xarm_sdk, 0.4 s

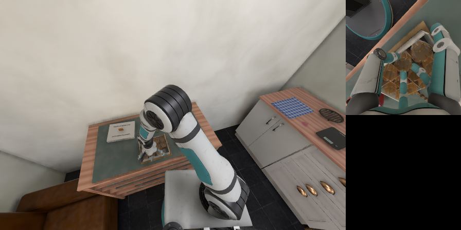R 346 332 63, 0 0 -100, 98 18 0, 36, tips 0 -25 146, 89 -29 145, 16 21 146, -15 22 145, -89 -29 146. Base. Camera 18 187 899, 64 -2 -77, -3 -100 0
arm.set_servo_cartesian([345.6, 331.8, 63.2, 179.9, 0.0, 100.5])
arm.set_gripper_position(192)
arm.move_thumb(0.0, -25.4, 145.5)
arm.move_index(89.2, -28.8, 144.9)
arm.move_middle(15.6, 20.6, 145.7)
arm.move_ring(-15.1, 21.5, 145.5)
arm.move_little(-88.8, -29.3, 145.5)
base.move(0.0, 0.0, 0.0)

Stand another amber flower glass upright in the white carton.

arm.set_servo_cartesian([345.4, 331.9, 63.4, 179.9, 0.0, 100.5])
arm.set_gripper_position(208)
arm.move_thumb(0.0, -26.4, 145.5)
arm.move_index(89.3, -28.8, 144.8)
arm.move_middle(16.4, 22.4, 146.1)
arm.move_ring(-16.1, 23.4, 145.8)
arm.move_little(-88.7, -29.4, 145.6)
base.move(0.0, 0.1, 0.0)
